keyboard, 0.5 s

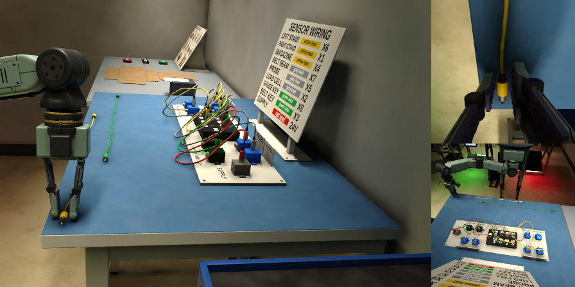R -240 375 688, 4 99 -17, 98 -1 18, 19. Base. Camera 397, 3 32 95, 100 -9 0

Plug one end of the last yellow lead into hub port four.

> x19
